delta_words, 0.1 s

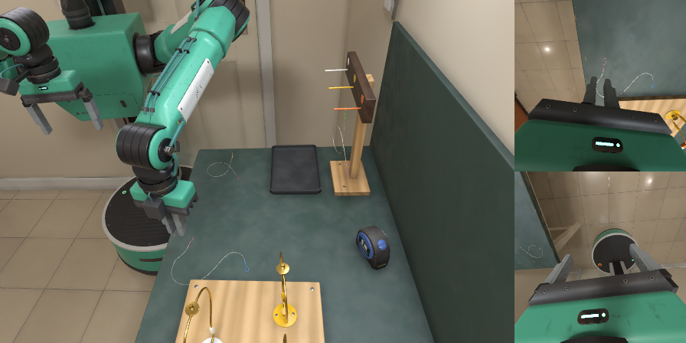R -455 368 617, 0 100 0, -100 0 -4, 110. L -207 507 418, 0 100 -1, 96 0 -29, 14. Camera 575, -5 66 75, 100 8 0

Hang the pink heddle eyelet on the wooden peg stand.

R right 0 tipaway 0 L right 2 down 12 ccw 1
